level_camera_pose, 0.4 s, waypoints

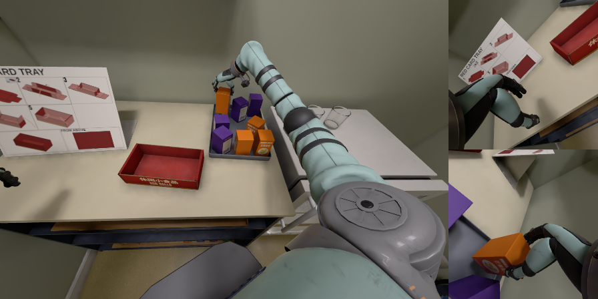R 23 347 635, 8 95 30, -97 1 24, 56, tips 13 4 105, 18 72 105, 4 72 105. L -457 342 130, 0 100 0, 17 0 -99, 49, tips 13 -9 104, 17 -71 105, 3 -70 105. Base. Head -30 43. Camera 504, 5 76 65, 100 -7 0
R506587409508595530403501524056t500500500i500500500m500500500 L386585283500600500517500401049t500500500i500500500m500500500 B500500500 E500500

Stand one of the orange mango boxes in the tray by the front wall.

R500567402511595529406501534041t500507500i500494500m500497500 L386586282500600500516500401049i500501500
